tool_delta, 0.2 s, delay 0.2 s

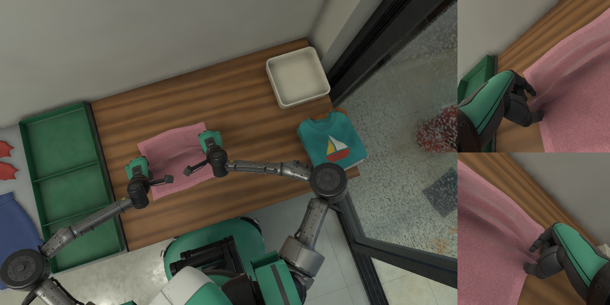R -78 1147 217, 0 100 1, -36 -1 93, 16, tips 15 20 125, 16 59 126, 6 43 74, -10 41 66, -22 39 60. L -296 1147 128, 1 100 0, 36 0 -93, 21, tips 15 -21 125, 15 -70 126, 6 -44 74, -10 -40 66, -21 -39 60. Base. Camera 1164, 0 99 17, 100 0 0

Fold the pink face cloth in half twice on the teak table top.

R500501503500500500484t500509499i501491499m500500500r500500500l501500499 L499500503499500500488t500492500i501510500m500500500r500500499l500501500 B500500500
